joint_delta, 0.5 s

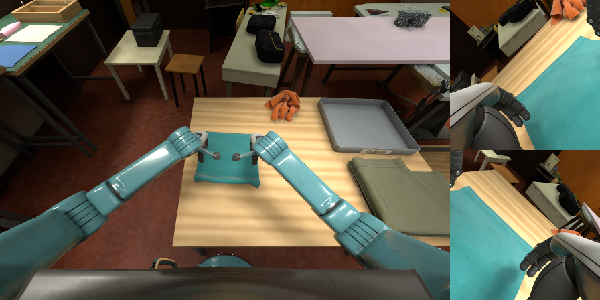R joints 29 14 -41 97 -2 -78 47, 512 -109 787, 1 -1 -100, 100 -7 1, 52, tips 15 14 124, 21 80 125, 4 80 125. L joints 39 18 -53 92 8 -73 49, 525 84 785, 0 0 -100, -100 7 0, 52, tips 15 -14 124, 21 -80 125, 4 -81 125. Torso joints 309. Base. Head 0 55. Camera 140 0 1353, 57 0 -82, 0 -100 0

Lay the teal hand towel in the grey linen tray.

R502479497390488595508500t500500500i500500500m500499500 L499465493381482591497501t500500500i500500500m500500500 E500500
